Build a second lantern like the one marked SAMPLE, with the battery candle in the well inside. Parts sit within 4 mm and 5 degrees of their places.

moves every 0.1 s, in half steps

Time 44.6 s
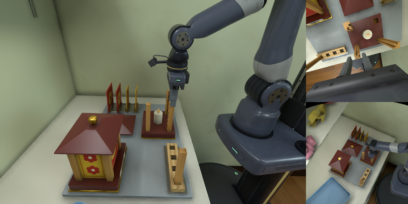C530 R521572377498600501499499600032e592467381

R503464450
R502476423
R504484406
R503490399498500499500
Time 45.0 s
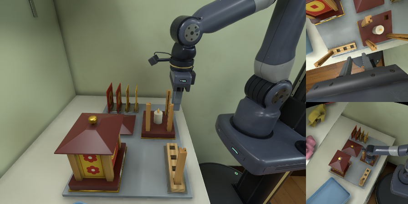C530 R522567360499600501499499600032e594467378

R503496394
R503500394498502499500
R504502397
R502506396
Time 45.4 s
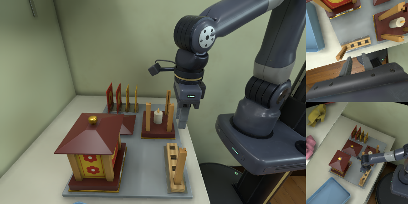C530 R522567337499600501500499600032e589468372

R502512401
R502518423
R503520450
R500512478
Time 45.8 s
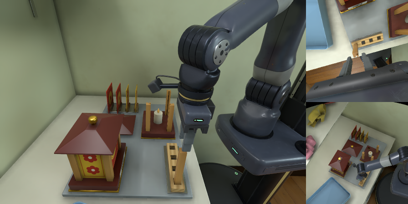C530 R523571322499600500500500600032e584471365

hold
hold
hold
R499512502
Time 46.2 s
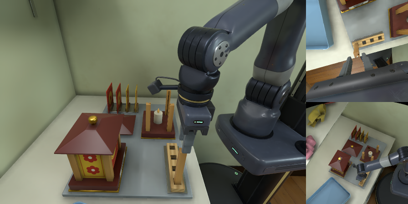C530 R523571321499600500500500600032e583471364

R499526502
R499536502
R499538502497500501500
R501534503
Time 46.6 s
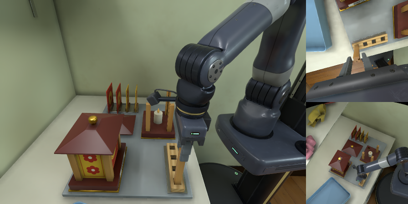C530 R522579321499600499500501600032e580472362

R501526503
R500516500
R502508501
R501504503
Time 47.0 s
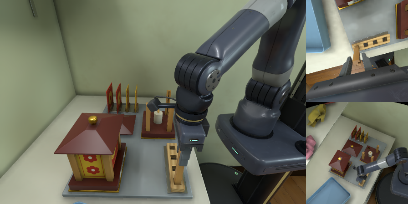C530 R522582321499600499500501600032e578473361

hold
hold
R502498501500500500468
hold
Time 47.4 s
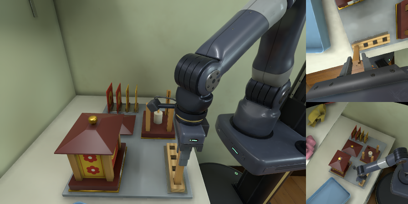C530 R522582321499600499500501600026e578473361

hold
hold
hold
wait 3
R501488503
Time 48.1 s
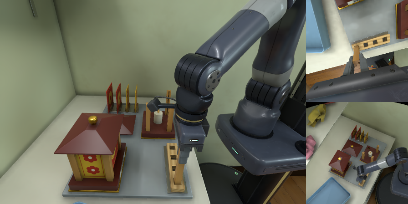C530 R522582321499600499500501600017e578473361

R501474503
R501460503
R496452504500502500500
R475458514500508500500
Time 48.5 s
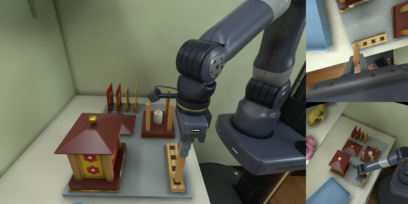C530 R522575322499600499500501600017e582471363

R453472528500514500500
R431484544500524500500
R419488556500532500500
R417492564500540500500
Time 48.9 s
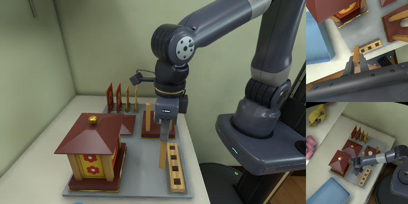C530 R508570330499600499517501598017e576473365

R418494571502544501500
R428494578502548501500
R436496584502552501500
R448498592500556500500
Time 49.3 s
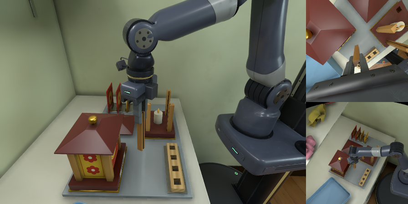C530 R492569347500600500552501586017e566477369

R458500598499558502500
R474500603501560503500
R489500604502558501500
R503502606500556500500
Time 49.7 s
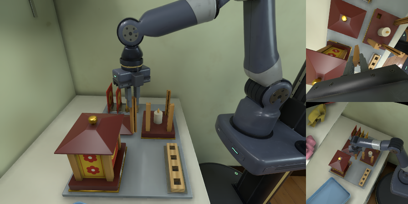C530 R485569369499600499584501554017e563478377

R515504605500552500500
R526506605502548501500
R535508600502544501500
R543510597501538498500
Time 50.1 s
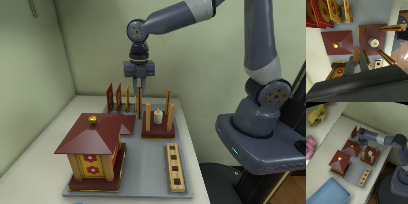C530 R490571392499600500598501520017e566476385

R544510591500532500500
R539514571500524500500
R530514548503516499500
R515508523
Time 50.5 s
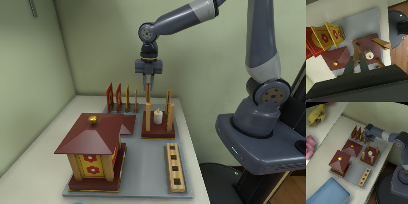C530 R498574408499600500600501501017e570475391

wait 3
R502500501
hold
R502500501
hold
hold
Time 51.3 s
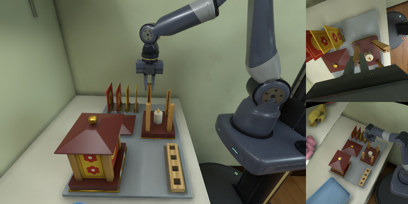C530 R498575409499600501600501501017e570475391

R503504499
R503508499499500502500
R503514499
R502518501
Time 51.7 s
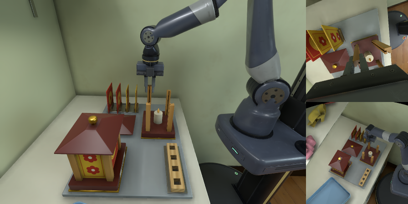C530 R498577408499600500600501501017e570475391

R500522500
R500524500
R500520500
R502514501
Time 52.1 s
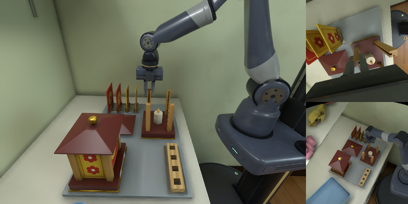C530 R498582409499600500600501501017e567476392

R502506501
hold
hold
R500500500
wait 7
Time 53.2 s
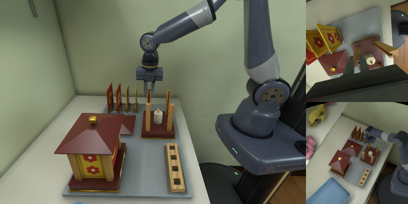C530 R498582409499600500600501501017e567476392

R502500501500500500510
hold
hold
R500498500
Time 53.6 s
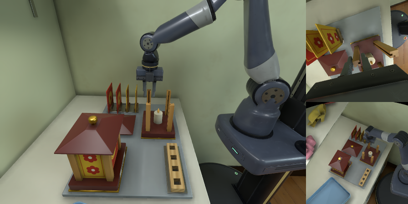C530 R498582409499600500600501501027e567476392

R500496500500500500505
R503486499
R503472499
R502452501
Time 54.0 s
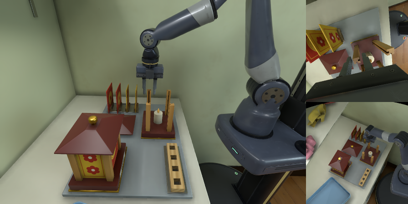C530 R498578408499600500600501501032e568475391

R498442504500500500488
R488450516
R473472531
R458494548498500499500
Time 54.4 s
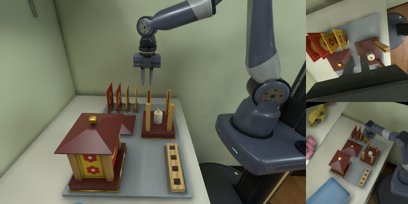C530 R494569413499600500600501501020e570475392

R448508559
R447522561
R453530555
R468530538
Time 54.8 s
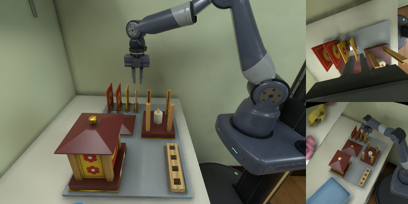C530 R483574426500600499600500501020e558483399

R484524519
R495512506
hold
hold
hold
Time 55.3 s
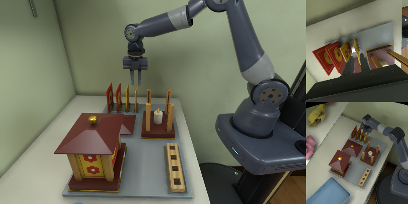C530 R482577427499600500600501501020e555485401

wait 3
R501498498
hold
hold
R502500501
R502510501
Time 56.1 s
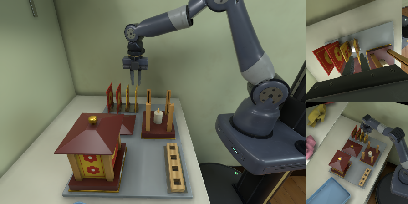C530 R482577427499600500600501501020e555485401

R502524501
R500532500
R500532500
R503530499
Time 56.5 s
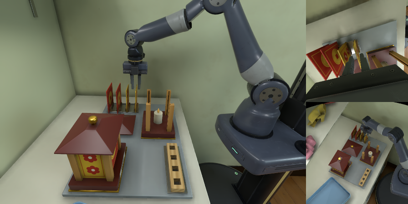C530 R481583427499600500600501501020e553487402

R503524499
R502514501
R500508500
hold
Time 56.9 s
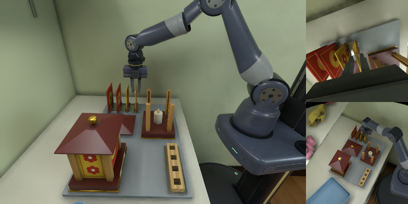C530 R481587427499600500600501501020e552488402

hold
R502498501500500500480
hold
hold
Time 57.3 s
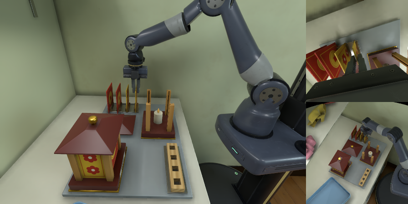C530 R481587427499600500600501501006e552488402

hold
hold
hold
R503488499
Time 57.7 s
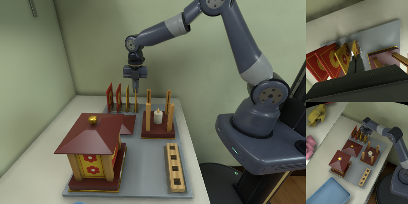C530 R481587427499600500600501501001e552488402

R503474499
R503458499
R504448497500498500500
R504444479500488500500
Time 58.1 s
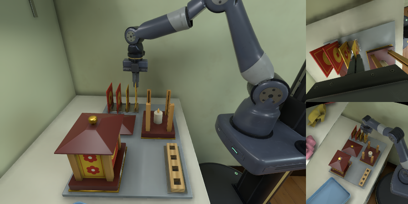C530 R482578426499600500600501502001e554486401

R505444458500474500500
R510440436500458500500
R517436421500444500500
R524436416500432500500
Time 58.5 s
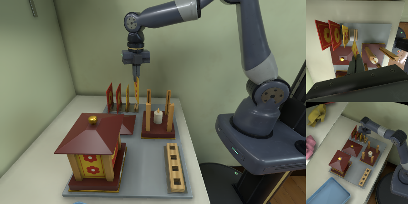C530 R484565411499600500593501538001e561480394

R529440419500428500500
R537446425500426500500
R543448427498424499500
R550450431498426499500
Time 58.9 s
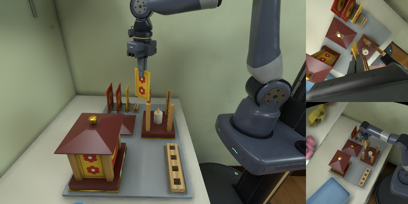C530 R493553394499600500557501582001e573473386

R557454435501426498500
R568460435501426498500
R572470440498432499500
R558492455498450499500
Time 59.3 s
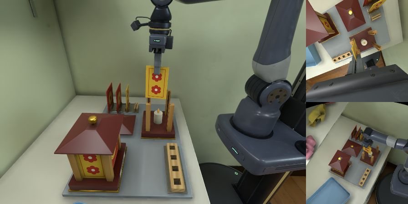C530 R507545381499600500508500600001e588468381

R537512476500472500500
R516514490500488500500
R505504498
hold
hold
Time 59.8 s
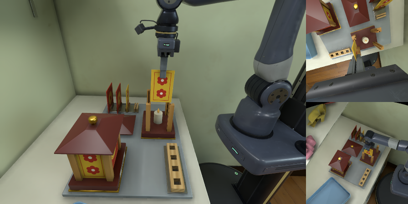C530 R510547378499600500500500600001e592467381

hold
hold
R499500502
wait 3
R500502500
R500506500498498499500
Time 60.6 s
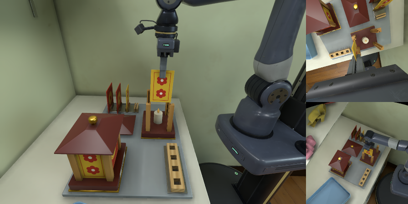C530 R510548379499600500500500600001e592467381

R500508500
R499510502
R499510502
R502510501
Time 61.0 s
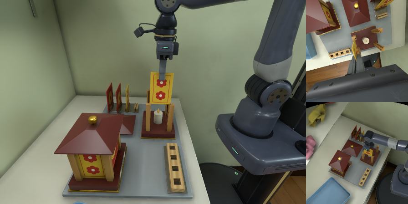C530 R510550379499600499499501600001e591467381

R502510501
hold
hold
hold
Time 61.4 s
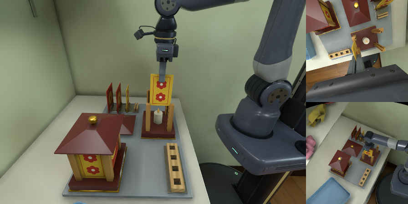C530 R510551379499600499499501600001e591467381

R502514501
R502532501
R500554500
R500568500
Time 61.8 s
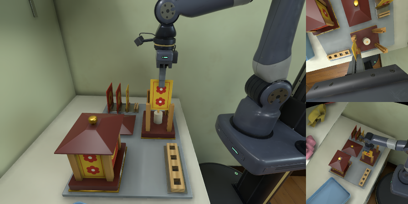C530 R510558379499600499499501600001e588468381

R500574500
R502574501
R502566501
R502558501
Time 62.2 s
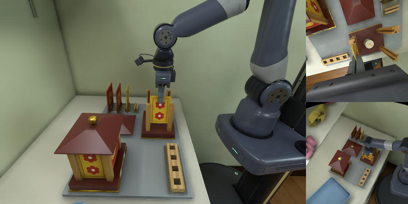C530 R510574378499600499499501600001e581470381

R502542501
R500526500
R502514501
R502506501
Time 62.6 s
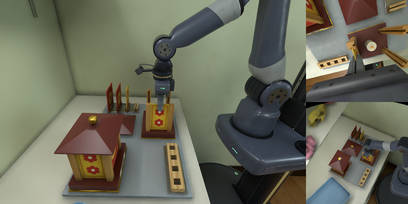C530 R510581378499600499499501600001e577471381

hold
R500500500
hold
hold
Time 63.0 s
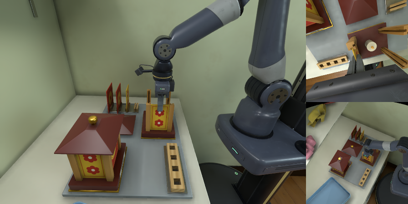C530 R510582378499600499499501600001e577471381

R502500501500500500512
hold
hold
hold
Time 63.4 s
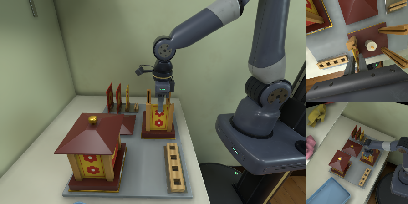C530 R510582378500600500499500600013e576471381

R500492500500500500506
R499478502
R501460503
R502444501
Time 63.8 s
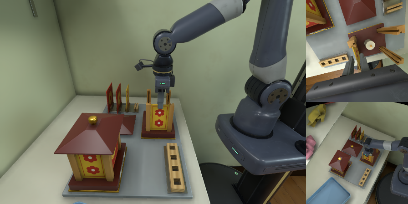C530 R510575379500600500499500600019e579470381

R493446510500508500500
R479464530500520500500
R461480552500538500500
R447490567500558500500
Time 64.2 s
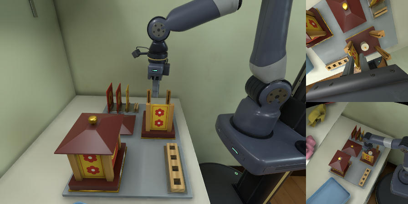C530 R503568386499600499521501598019e580470382

R440498575500570500500
R441504574500572500500
R442506572502572501500
R445508571502572501500
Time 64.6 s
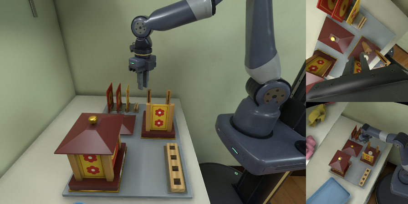C530 R490569402500600500569501573019e568475388

R445510571500574500500
R445512571500574500500
R441514574502572501500
R440518575502568501500
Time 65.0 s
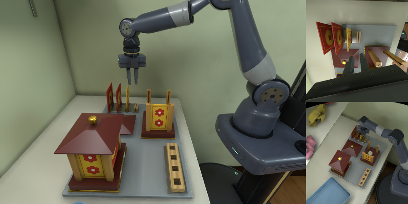C530 R477572419500600500597500525019e556484396

R447522565502556501500
R464524545502536501500
R480518526502520501500
hold
